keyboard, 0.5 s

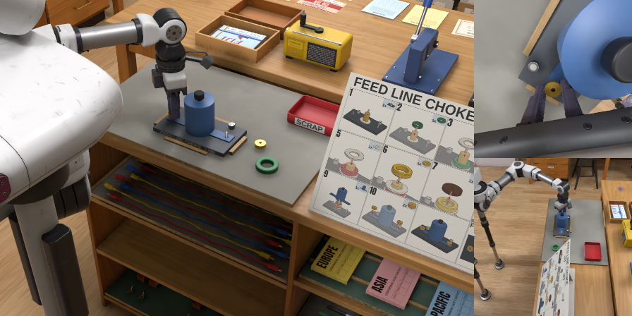R -138 874 1289, 1 100 1, 29 0 -96, 26. Base. Camera 929, 1 62 78, 100 -2 0

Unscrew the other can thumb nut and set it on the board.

> r3 s1 q37 x10
